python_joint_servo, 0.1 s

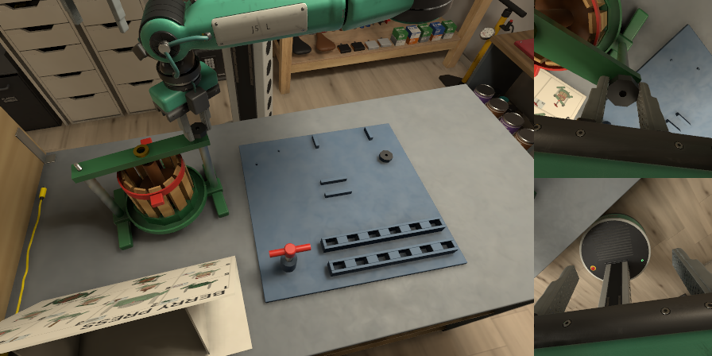R joints 93 42 -80 132 -80 97 -89, 402 -136 330, 0 0 -100, 0 -100 0, 110. L joints 93 39 -98 106 91 -84 128, 559 155 236, -1 0 -100, -88 48 1, 33. Torso joints 760. Base. Camera 922 426 684, -53 -18 -83, -30 95 -2
right.servo_j([1.624, 0.730, -1.399, 2.297, -1.404, 1.700, -1.561])
right.gripper.move(0.110)
left.servo_j([1.629, 0.680, -1.707, 1.857, 1.587, -1.465, 2.242])
left.gripper.move(0.033)
torso.move(0.760)
base.move(0.000, 0.000, 0.000)

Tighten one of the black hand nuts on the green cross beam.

left.servo_j([1.619, 0.681, -1.694, 1.853, 1.588, -1.472, 1.741])
left.gripper.move(0.023)
